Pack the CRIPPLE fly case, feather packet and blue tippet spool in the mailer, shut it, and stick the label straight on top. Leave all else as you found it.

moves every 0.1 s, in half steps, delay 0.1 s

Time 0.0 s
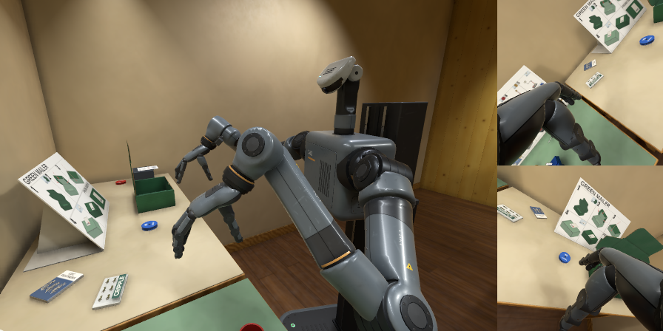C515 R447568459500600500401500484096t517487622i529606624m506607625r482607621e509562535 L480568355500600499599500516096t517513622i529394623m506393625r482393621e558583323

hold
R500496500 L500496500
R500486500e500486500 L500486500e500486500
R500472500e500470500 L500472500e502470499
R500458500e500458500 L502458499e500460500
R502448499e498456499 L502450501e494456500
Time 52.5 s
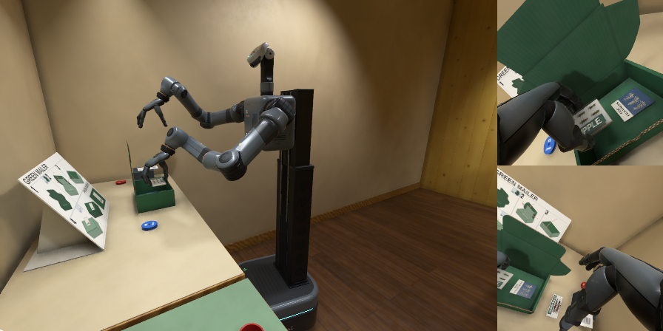C515 R379522541500600500405500469096t517487622i529606623m506607625r482607621e434522619 L393580496500600500587500549052t518491624i526423625m506423625r485423621e482551450

hold
hold
L500500500
hold
L498516499
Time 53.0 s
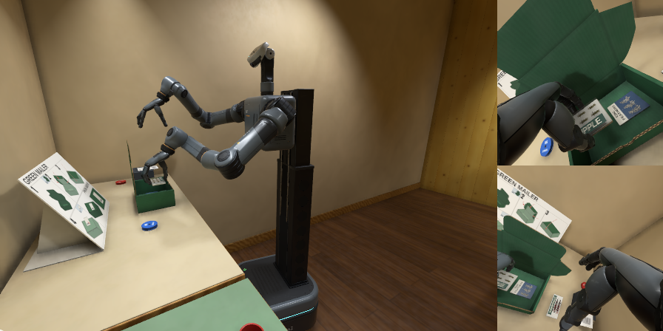C515 R379522541500600500405500469096t517487622i529606623m506607625r482607621e434522619 L393580496500600500587500549052t518491624i526423625m506423625r485423621e483551450

L495546491
L492572486
L488584483
L490574488
L496554493
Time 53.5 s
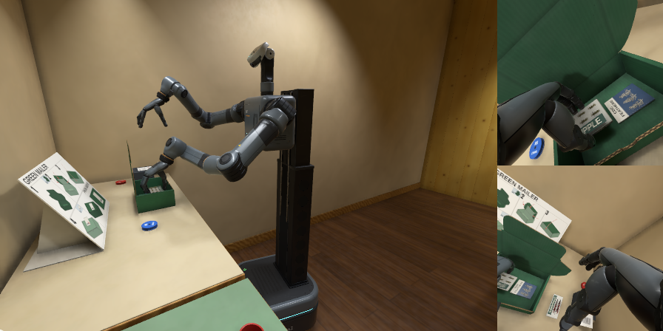C515 R379522541500600500405500469096t517487622i529606623m506607625r482607621e434522619 L391596493500600500587500549052t518491624i526423625m506423625r485423621e486555452

L499536496
L501528498
L502520499t500489499r500501500
hold
hold
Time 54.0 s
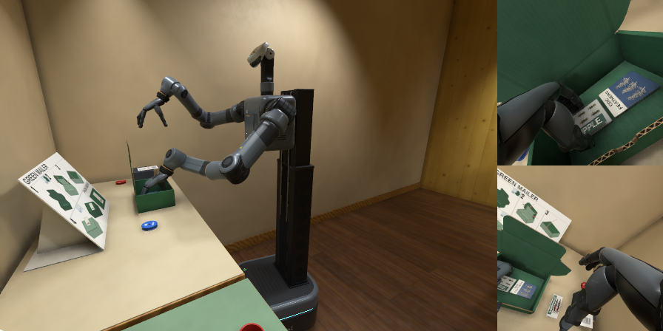C515 R379522541500600500405500469096t517487622i529606623m506607625r482607621e434522619 L390604492500600500587500549052t517491623i526423625m506423625r485423621e487557453

L500500500
L500500500
Lt500495500i500503500m500502500
Lt500500501i500501500m500501500r500501500
Lt500501500i500499500m500499500r500499500
Lt500501500i500498500m500498500r500498500
Lt500501500i500497500m500497500r500497500
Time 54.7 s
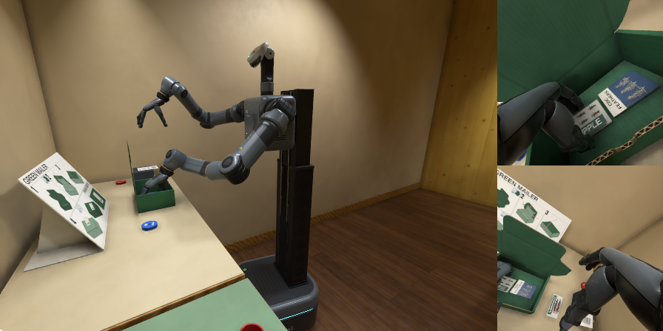C515 R379522541500600500405500469096t517487622i529606623m506607625r482607621e434522619 L390604493500600500587500549055t517493624i526422625m506422625r485422621e487557453

Lt500502500i500497500m500497500r500496500
Lt500506500i501491500m500490500r499490500
Lt500503500
Lt500501500
Lt500498500i500498500
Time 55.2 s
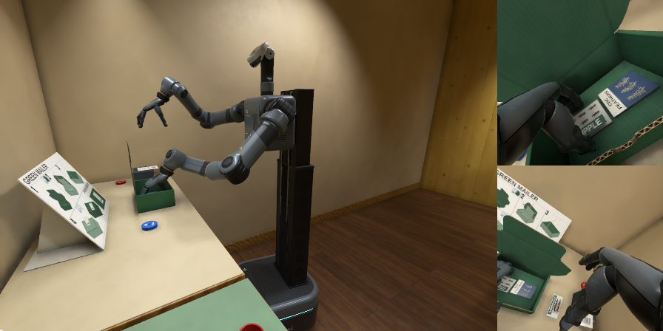C515 R379522541500600500405500469096t517487622i529606623m506607625r482607621e434522619 L390604493500600500587500549069t517497624i527413625m506412625r484412621e487557453

L502482499e494490494
L502452501e492484488
L507424504e490482486
L517408509e490484488
L530408503e497486482
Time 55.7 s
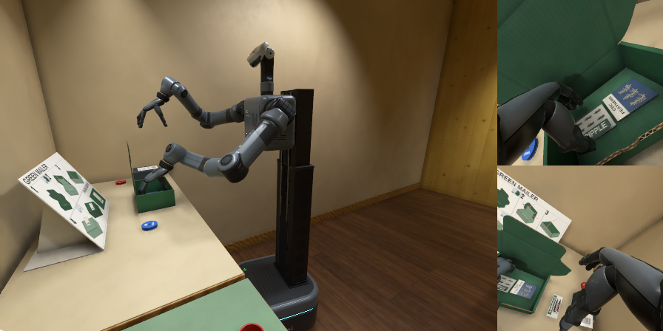C515 R379522541500600500405500469096t517487622i529606623m506607625r482607621e434522619 L392593493499600500587500549068t517496624i527411625m506411625r484411621e485554450

L544416487
L552440459
L554470429
L549496408
L540512398e571494439
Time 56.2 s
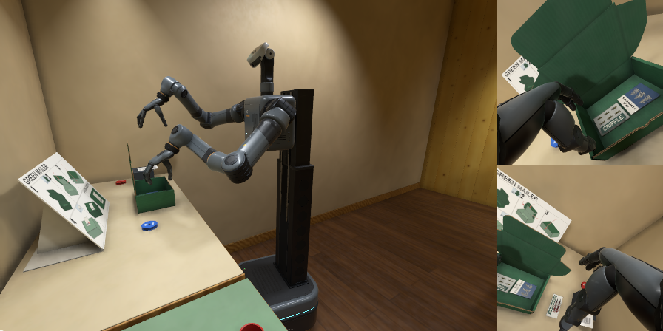C515 R379522541500600500405500469096t517487622i529606623m506607625r482607621e434522619 L403577483499600500588501548068t517496624i527411625m506411625r484411621e496553438

L527522398
L513530400
L503536401
L497540401
L495540407
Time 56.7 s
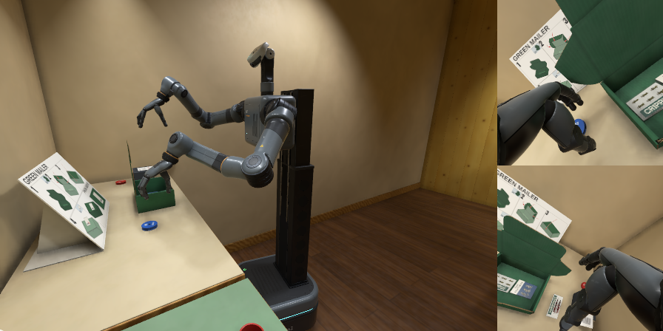C515 R379522541500600500405500469096t517487622i529606623m506607625r482607621e434522619 L408584456500600500588500548068t517496624i527411625m506411625r484411621e511551426

L494536420
L496522445
L499510477
L501502496
hold
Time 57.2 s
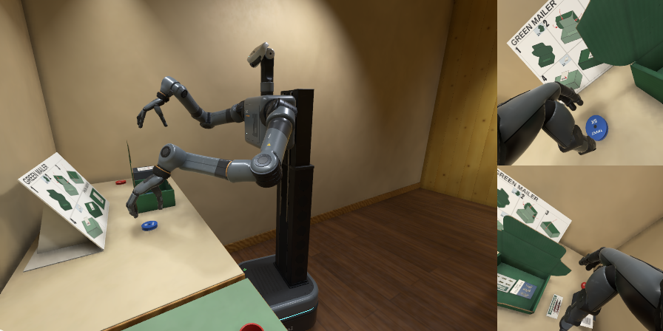C515 R379522541500600500405500469096t517487622i529606623m506607625r482607621e434522619 L406590441500600500588500548068t517496624i527411625m506411625r484411621e514550424

hold
L499528502t500504500i500496500m500496500r500496500e499502502
L499558504
L501564504
L501552502
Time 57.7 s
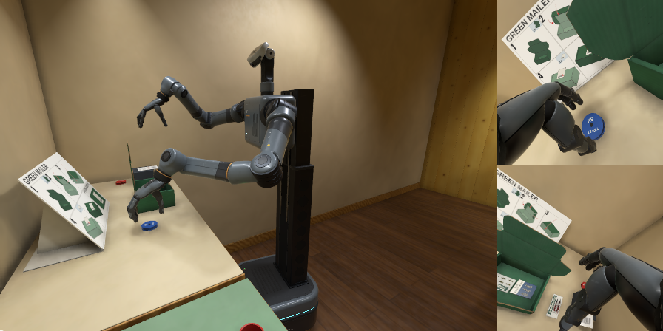C515 R379522541500600500405500469096t517487622i529606623m506607625r482607621e434522619 L406600441500600500588500548075t517499624i528408625m506407625r483408621e515552426

L500540500r500499500
L502528499
L502514499
hold
hold
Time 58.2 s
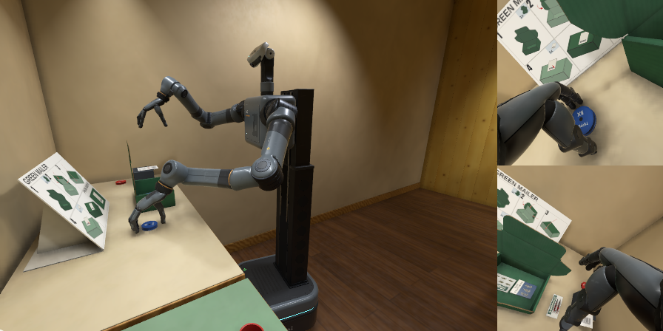C515 R379522541500600500405500469096t517487622i529606623m506607625r482607621e434522619 L406606441499600500587501548076t517500624i528408625m506407625r483407621e515554428

hold
Lt500496500i500504500m500505500r500505500
hold
L501502502501500498500t500496500i500504500m500505500r500505500
Lt500496500i500504500m500505500r500505500
Lt500496500i500504500m500505500r500505500
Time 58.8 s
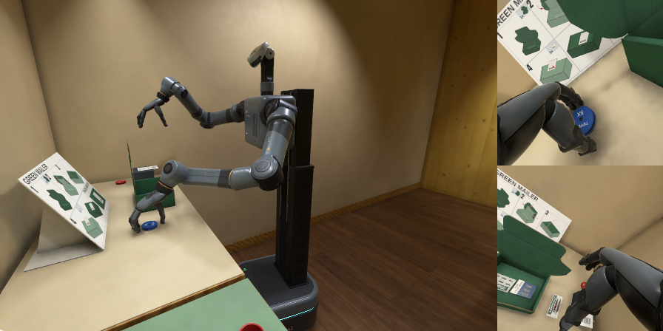C515 R379522541500600500405500469096t517487622i529606623m506607625r482607621e434522619 L406606441500600500587500549068t517496624i527412625m506411624r484412621e515554428

Lt500496500i500504500m500505500r500505500
Lt500496500i500504500m500505500r500505500
Lt500496500i500505500m500505500r500505500
Lt500496500m500505500r500505500
Lt500496500i500505500m500505500r500505500
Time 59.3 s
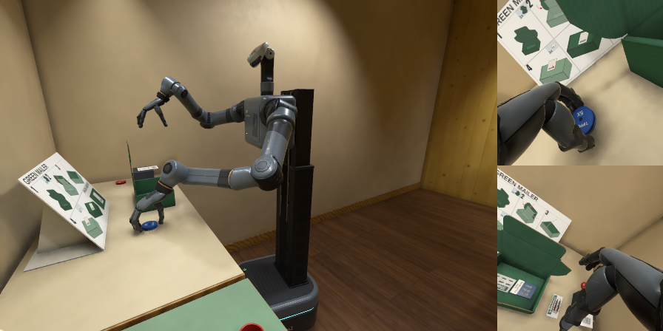C515 R379522541500600500405500469096t517487622i529606623m506607625r482607621e434522619 L406606441500600500587500549056t517490624i527417625m506417624r484420621e515554428

Lt500496500i500505500m500505500r500505500
Lt500496500i500505500m500505500r500505500
Lt500501500i500505500m500499500r500505500
Li500505500r500505500
Lt500497500i500501500m500501500r500499500
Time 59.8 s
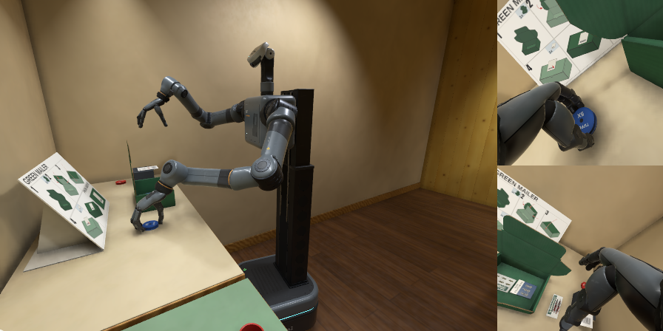C515 R379522541500600500405500469096t517487622i529606623m506607625r482607621e434522619 L406606441500600500587500549053t517490624i526421625m506420624r485429621e515554428

Lt500492500i500502500m500503500
Lt501488499i500504499m500504499
Li500505499
Li500506499m500505499r500501500
hold
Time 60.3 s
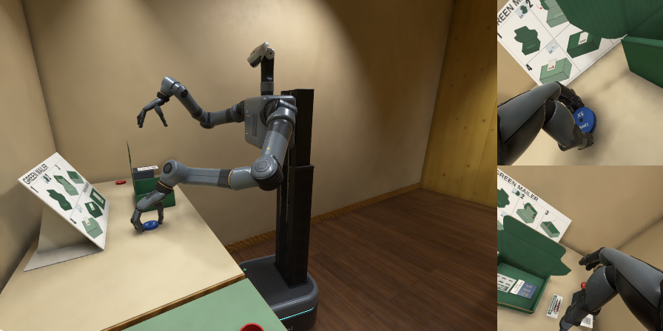C515 R379522541500600500405500469096t517487622i529606623m506607625r482607621e434522619 L406606441500600500587500549050t517487624i526421624m506421624r485427621e515554428

hold
L502476499
L502448501
L510426514
L523420528e505480482
L532418543e505482484
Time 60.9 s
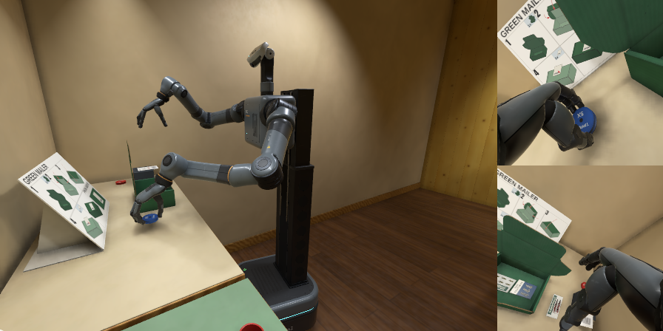C515 R379522541500600500405500469096t517487622i529606623m506607625r482607621e434522619 L409592445500600500587500548049t517487624i526421624m506421624r485428621e516551425

L531422553e498488492
L515438571e475498506
L494456583e450506522
L471476590e433510535
L457492591e425510544
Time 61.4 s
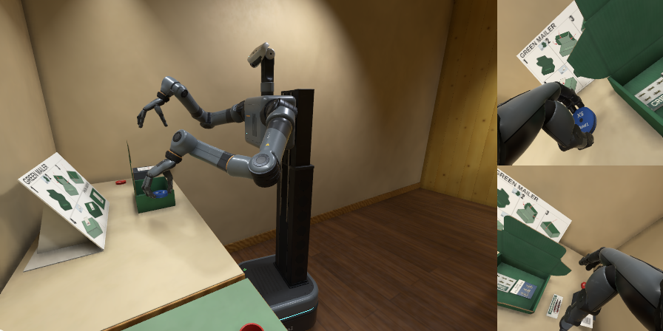C515 R379521541500600500405500469096t517487622i529606623m506607625r482607621e434522619 L412578461500600500587500548049t517487624i526421624m506421624r485428621e507551428

L452504590e423510551
L450506589e427508556
L451506586e432502558
L451506586e436498559
L456506576e445496554
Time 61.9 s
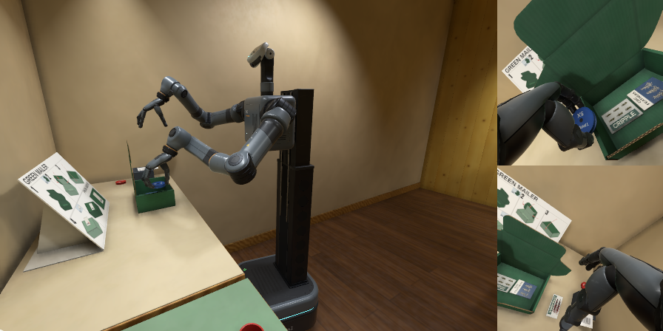C515 R379522541500600500405500469096t517487622i529606623m506607625r482607621e434522619 L398579487501600500587499549049t517487624i526421624m506421624r485428621e488552444

L465504563e458494546
L481502535
hold
hold
hold
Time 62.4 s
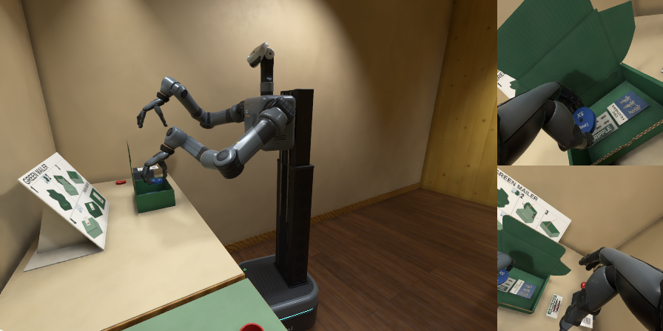C515 R379522541500600500405500469096t517487622i529606623m506607625r482607621e434522619 L393580496500600500587500549049t517487624i526421624m506421624r485428621e482551450

L494528495
L488558493
L485574492
L485570492
L492552494
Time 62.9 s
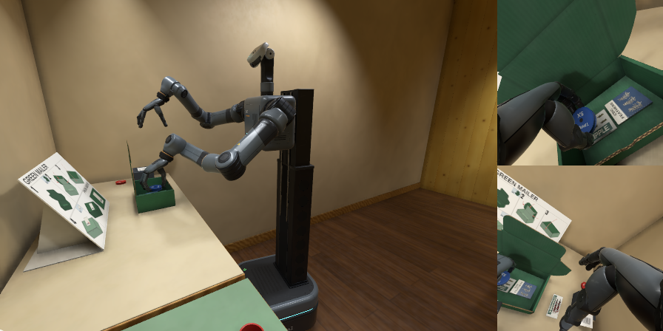C515 R379522541500600500405500469096t517487622i529606623m506607625r482607621e434522619 L390592494501600500587499549049t517487624i526421624m506421624r485428621e484554452

L497534497
L499526498
L500524500
L502514499
hold
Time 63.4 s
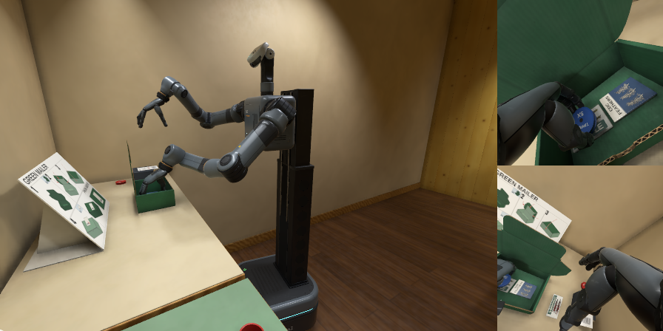C515 R379522541500600500405500469096t517487622i529606623m506607625r482607621e434522619 L390601494501600500587499549049t517487624i526421624m506421624r485428621e485556453

L500500500
hold
R496502501t500502501i500498501m500497500r500497500 Lt500493500i500504500m500503500
R477518499490496495500t500508502i499492501m500492500r501492500 Lt500498500i500501500m500501500
R454538499478492490500t500511501i499489501m500488500r501488500 Lt500501500i500499500m500499500r500499500
R435550501471492488500t500510501i499488500m500488500r501489500 Lt500501500i500499500m500499500r500498500
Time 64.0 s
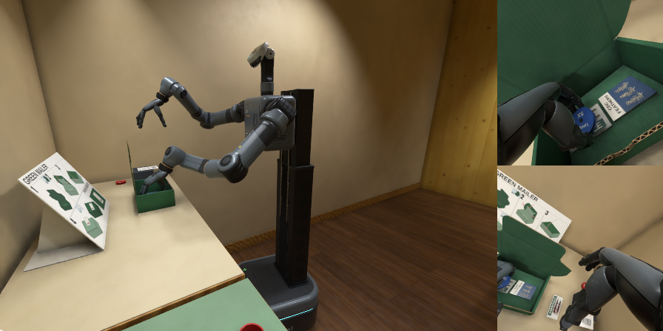C515 R376524541503600495406501467091t517492623i528600625m506601625r483601621e435525620 L390601494500600500587500549051t517488624i526421625m506421625r485428621e485556453

R427556501469490487500t500512500i499489500m500488500r501488500 Lt500502500i500498500m500498500r500497500
R425558500466490485500t500512500i499488500m500488500r501488500 Lt500502500i500497500m500497500r500497500
R426560497466490485500t500511500i499488500m500488500r501488500 L502494499t500505500i501494500m500494500r499493500e496494495
R426560497466490485500t500511500i499489500m500488500r501488500 L502468501t500506500i501493500m500492500r499486500e493488490
R426558497467492487500t500510500i500495500m500495500r500495500 L507436504m500494500e492484488
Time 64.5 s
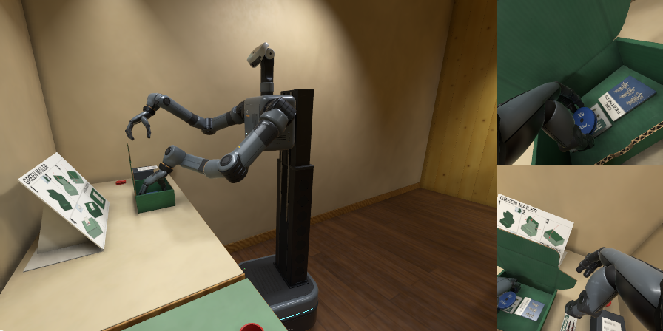C515 R357539540518593467410502457054t517510624i527581625m506582625r484581621e435533615 L390600494500600500587500549060t517492624i527415625m506415625r485421621e485555452

R433554500469492488500t500503500i500496500m500495500r500496500 L519412509
R445542498474494491500t500502500 L533404511500500500500i500499500
R470524499484496495500i500497500m500499500 L546408492505500503500
R491508499t500510498i499493499m500497499 L558418464512500507500
R501498498501502502500t500502500i500499500m500499500 L565434440517498509500e566506436
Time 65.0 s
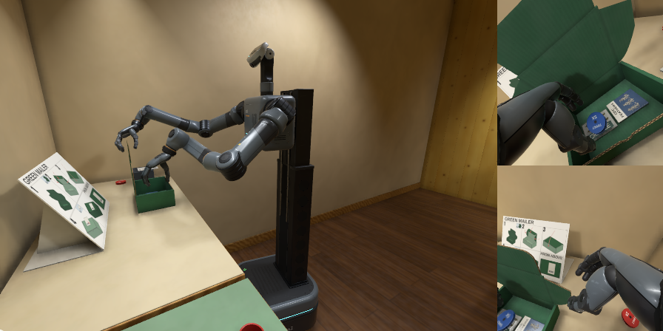C515 R343550540529581449413500451041t517517624i526574625m506575625r485576621e432534606 L397577494498600503587500548068t517496624i527412625m506411625r484411621e488553445

R503496497i500502500 L570442426519498509500
Rm500501500 L568448421519500509500
Rm500501500 L566448421520500511500
L557448420522500512500
L541446414525498513500
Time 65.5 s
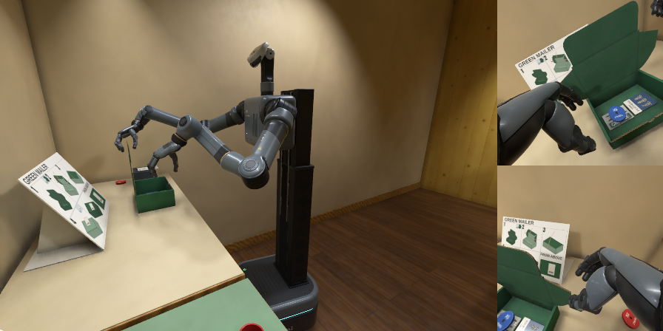C515 R344549539527582450412500452039t517519624i526575625m506575624r485576621e433534606 L414562475488597521587500549068t517496624i527412625m506411625r484411621e513555429

R500500500 L496454418525498513500
L451464427526500515500
L415476442523500514500
L402484454521498513500
L410488465518498511500
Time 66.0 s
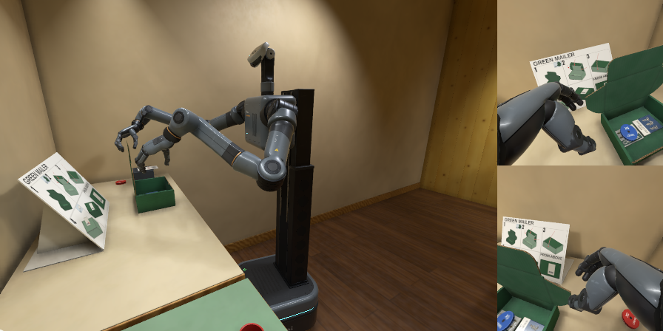C515 R343550539527582450412500452039t517519624i526575625m506575624r485576621e433534606 L402551456475586544587500549068t517496624i527412625m506411625r484411621e513554428

L429492472513498509500
L460496485508498506500
hold
hold
L501500502498500501500
